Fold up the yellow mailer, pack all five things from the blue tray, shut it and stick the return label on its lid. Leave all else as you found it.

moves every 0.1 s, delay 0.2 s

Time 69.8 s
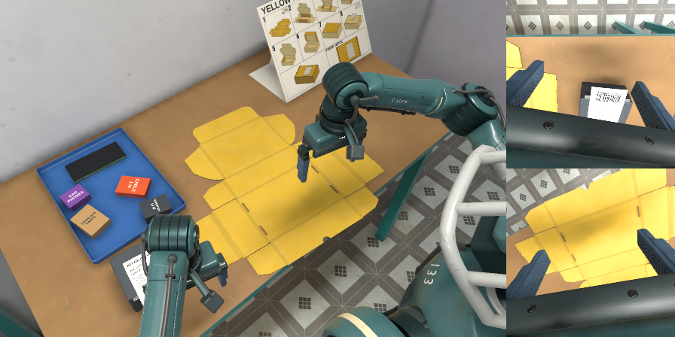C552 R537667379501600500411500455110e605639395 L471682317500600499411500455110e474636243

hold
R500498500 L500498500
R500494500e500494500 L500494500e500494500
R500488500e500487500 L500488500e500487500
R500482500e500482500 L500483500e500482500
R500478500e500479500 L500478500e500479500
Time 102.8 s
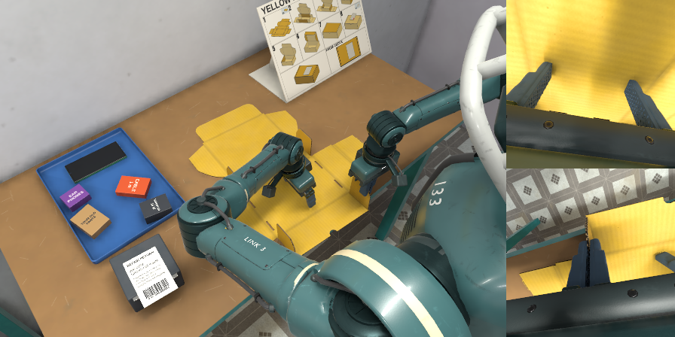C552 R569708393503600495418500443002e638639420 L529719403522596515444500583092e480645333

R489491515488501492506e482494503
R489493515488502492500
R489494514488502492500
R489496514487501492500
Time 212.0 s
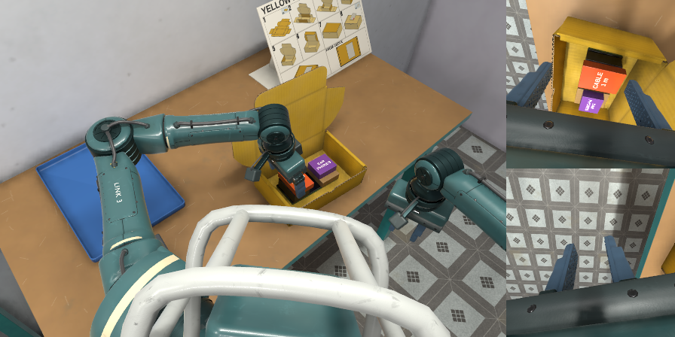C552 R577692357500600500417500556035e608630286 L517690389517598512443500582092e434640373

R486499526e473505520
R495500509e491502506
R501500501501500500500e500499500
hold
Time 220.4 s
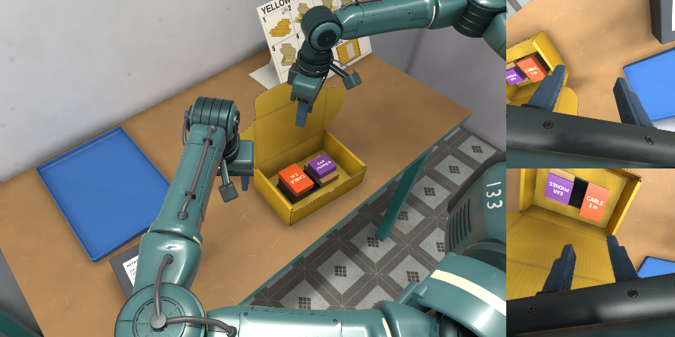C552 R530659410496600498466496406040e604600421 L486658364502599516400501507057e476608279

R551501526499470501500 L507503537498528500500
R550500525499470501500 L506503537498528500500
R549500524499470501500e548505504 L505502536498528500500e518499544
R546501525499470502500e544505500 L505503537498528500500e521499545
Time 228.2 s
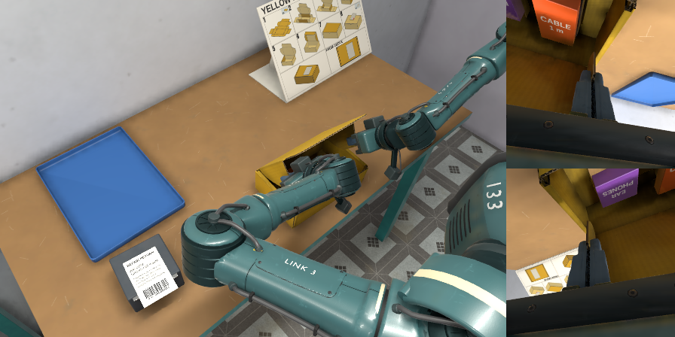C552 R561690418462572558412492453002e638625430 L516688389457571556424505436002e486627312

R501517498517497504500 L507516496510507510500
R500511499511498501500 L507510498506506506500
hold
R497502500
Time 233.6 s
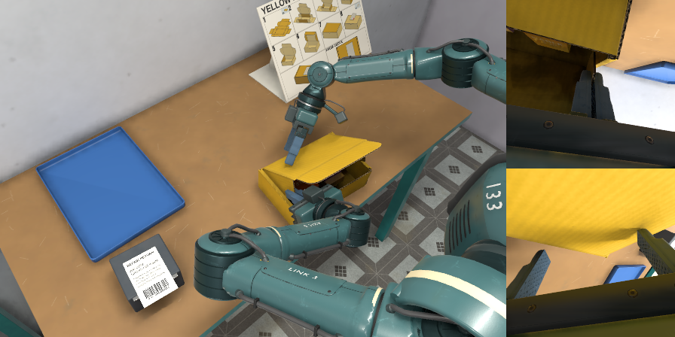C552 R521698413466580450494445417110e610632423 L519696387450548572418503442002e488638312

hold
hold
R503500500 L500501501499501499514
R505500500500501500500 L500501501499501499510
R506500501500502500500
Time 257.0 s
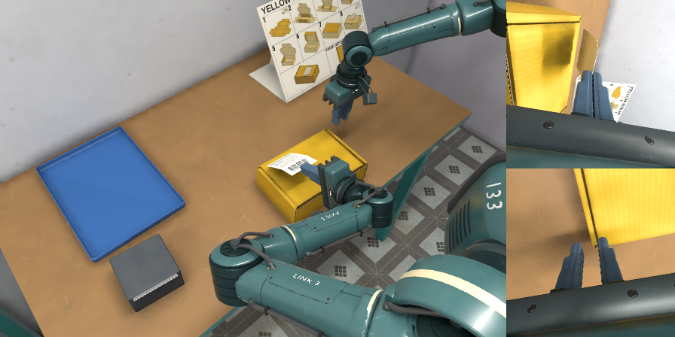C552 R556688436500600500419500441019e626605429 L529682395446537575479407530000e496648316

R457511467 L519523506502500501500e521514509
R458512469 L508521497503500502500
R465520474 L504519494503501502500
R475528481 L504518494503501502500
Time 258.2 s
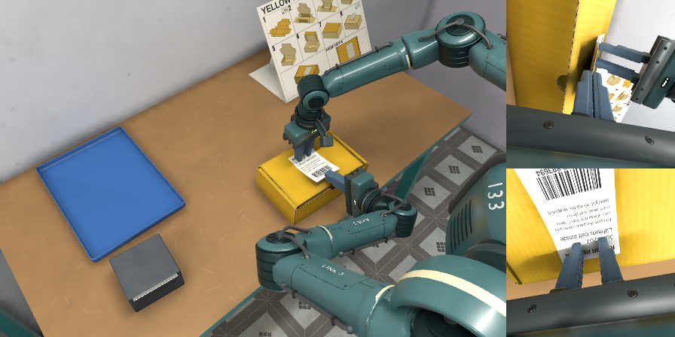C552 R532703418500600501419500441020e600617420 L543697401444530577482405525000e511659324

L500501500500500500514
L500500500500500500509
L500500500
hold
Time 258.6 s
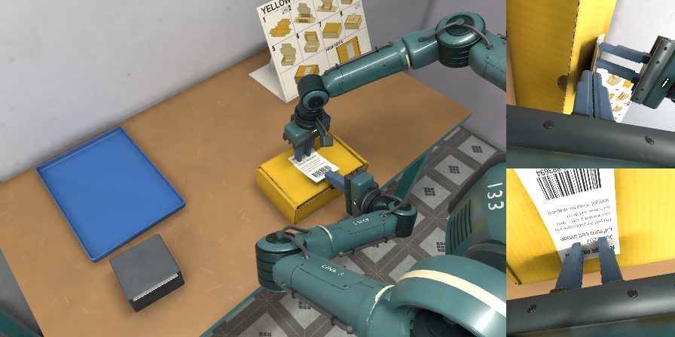C552 R532703418500600500419500441020e600617420 L543697400444530577482405524001e511659324

L503499495496500498500
L507496488491500494500
L504492484488500491500
R501507500 L493489483487500491500
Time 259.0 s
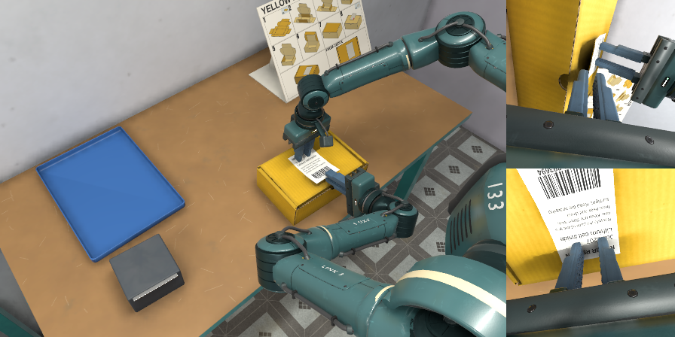C552 R532703418499600500419500441020e600617420 L544697399445533577481406527008e511659323

L482486484486500491500e475484488
L475484485486499490500e471481485
R503502497e501496501 L468486487488499491500
R507493492 L460490490491500494500
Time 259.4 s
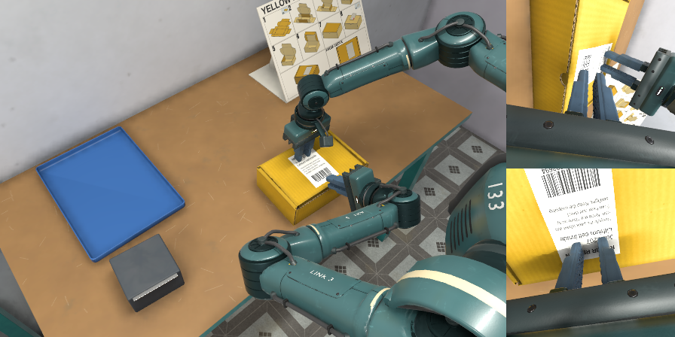C552 R532703418499600501419500441020e600617420 L542692392451554568469416545008e503655319

R511491485 L455492492493500495500
R513499481 L454493492494500495500
R512508484 L454495492493500495500
R506510492 L453496493493500496500
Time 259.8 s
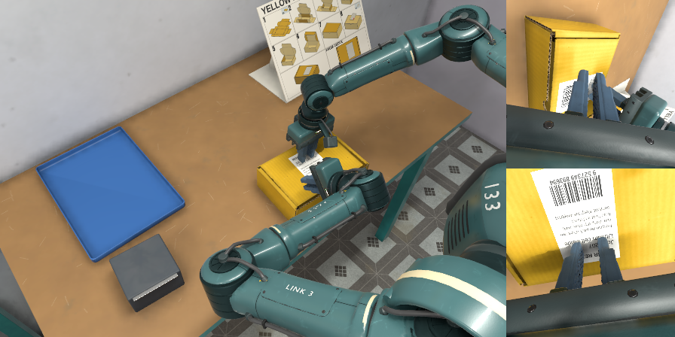C552 R534701414500600500419500441019e602613421 L525687386458569558459428556008e490647308

R501508498 L453495493493500496500e484478471
R500505500 L453495492493500495500
R502500497 L464496495495500496500
R506492491 L483498498
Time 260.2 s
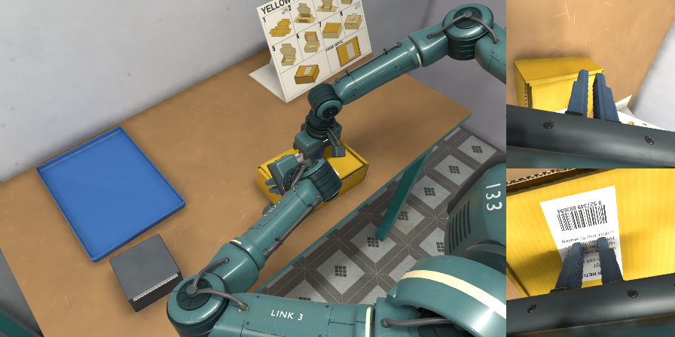C552 R537703410500600500419500441020e603613422 L505685382463578550455438564008e481638294

R510490486 L497499500
R514499482
R511509484e500499500
R505511492
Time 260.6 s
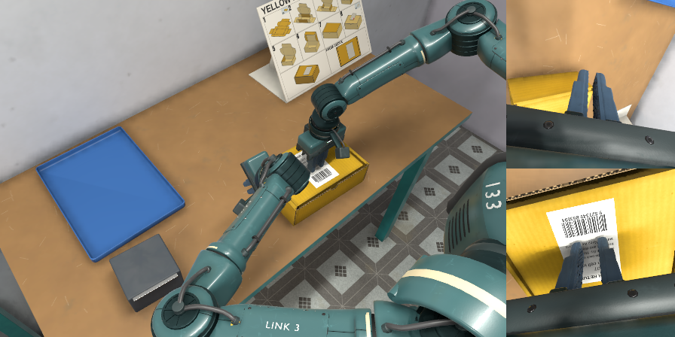C552 R540701407500600500419500441019e605611423 L496683381467582547452442566008e479635289

R501508499
L500500500
hold
hold
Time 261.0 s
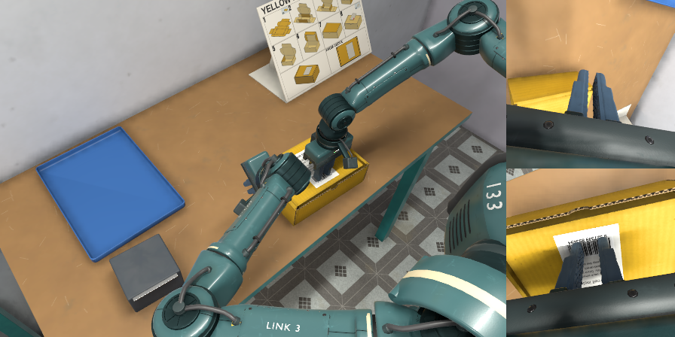C552 R543704403499600500419500441020e605611423 L496683381466582547452442566008e479635289

hold
hold
L499501501
hold
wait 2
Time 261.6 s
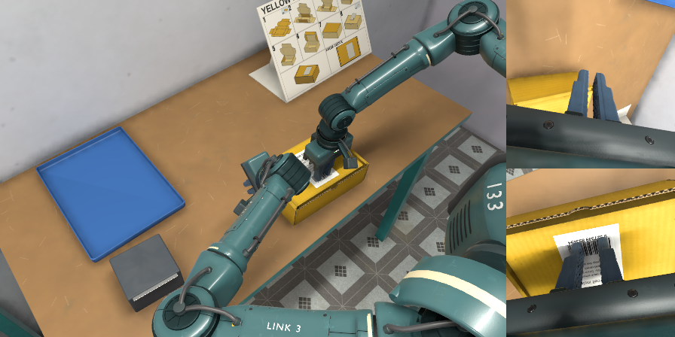C552 R543704403500600500419500441020e605611423 L496684381466582547452442566008e479635289

R503487502499500500540 L484493490500500500540
R508470506499500500540 L468485479500500500540
R517467513500500500540 L462482474500500500540
R526475520500500500540e532483509 L466484475500500500540
R531480525500500500540e536483508 L479490485500500501540
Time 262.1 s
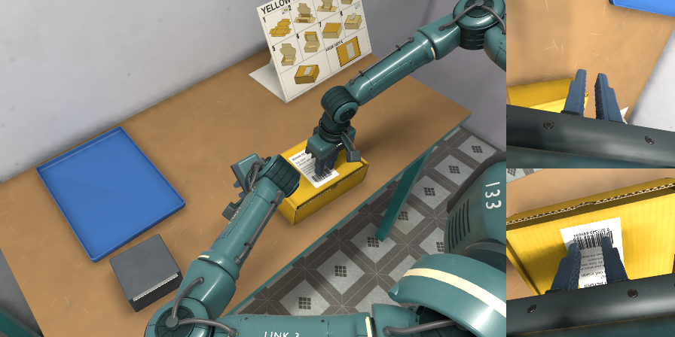C552 R545697404500600500419500441031e609608424 L489681376466582547452442566018e478632281

R532481526 L493497496500500501540
R532481526 L499500500500500500535
R532482526
R532482526
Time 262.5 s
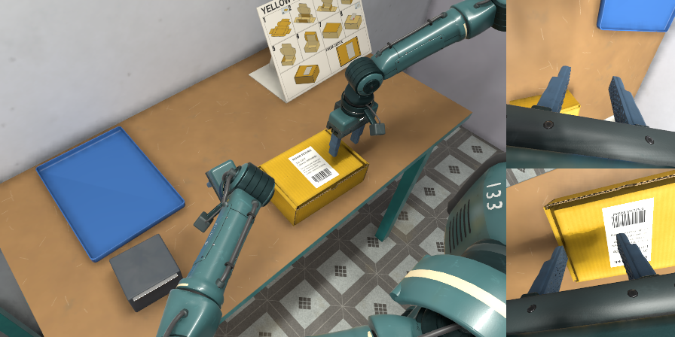C552 R557687414499600500419499441067e625601428 L479676369466581547453442566054e477628271

R529483523
R518489514
hold
hold
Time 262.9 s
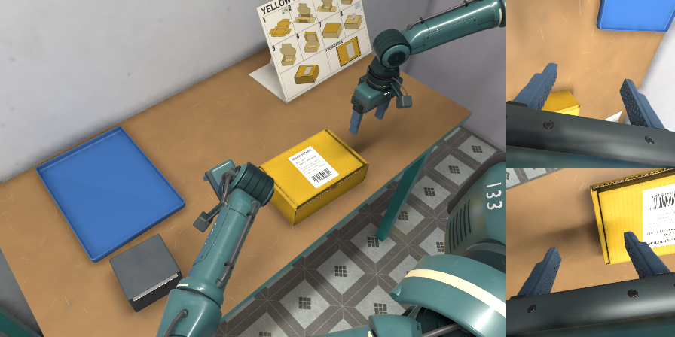C552 R571679425499600500419499441080e642599429 L479676369466582547453442566080e477628271

hold
hold
hold
hold
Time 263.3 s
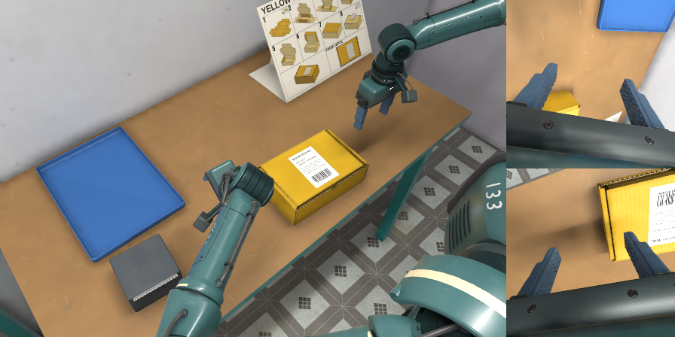C552 R572678426499600500419499441080e644599428 L479676369466582547452442566080e477628271

hold
hold
hold
hold
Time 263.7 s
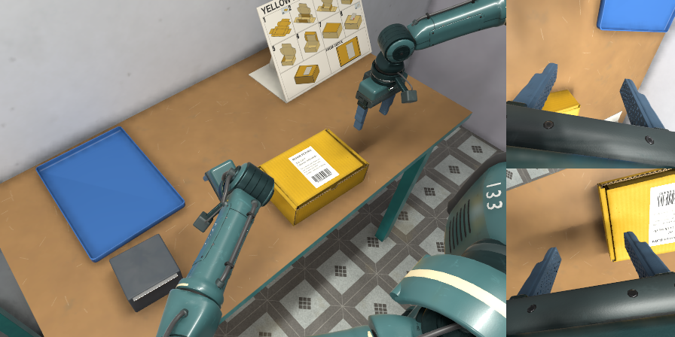C552 R572678426500600500419499441080e644599428 L479676369466582547453442566080e477628271

hold
hold
hold
hold
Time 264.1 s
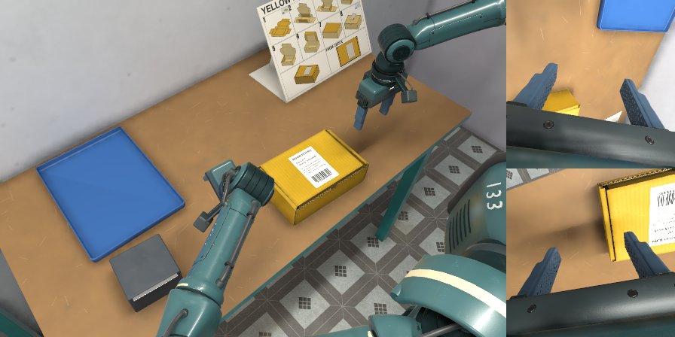C552 R572678426499600500419499441080e644599428 L479676369466582547453442566080e477628271

done
